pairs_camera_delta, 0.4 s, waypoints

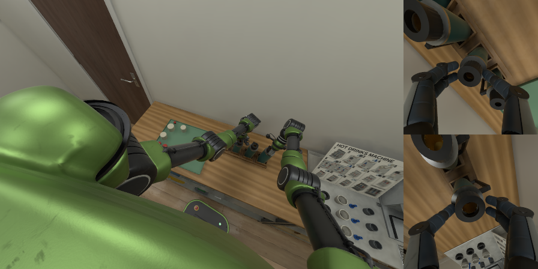R 468 103 899, 12 41 90, 67 -71 23, 54, tips 0 -36 145, 12 35 146, -12 35 147. L 277 54 971, 23 44 87, -90 43 2, 43, tips 0 30 145, 12 -30 147, -12 -30 146. Base. Head 31 58. Camera 1020, 0 -53 -85

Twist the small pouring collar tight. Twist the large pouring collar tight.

R: position x=+1 y=+1 z=-1 rotation rx=-0.3 ry=-29.9 rz=-47.3 grip=+1 thumb thumb_x=+0 thumb_y=+0 thumb_z=+0 index index_x=+0 index_y=+0 index_z=+0 middle middle_x=+0 middle_y=+0 middle_z=+0 | L: position x=+1 y=+1 z=-1 rotation rx=-0.5 ry=-28.5 rz=-44.8 grip=+1 thumb thumb_x=+0 thumb_y=+1 thumb_z=+0 index index_x=+0 index_y=+0 index_z=+0 middle middle_x=+0 middle_y=+0 middle_z=+1 | base forward=+0 left=+0 turn_left=+0.0 | head pan=-0.1 tilt=+0.0
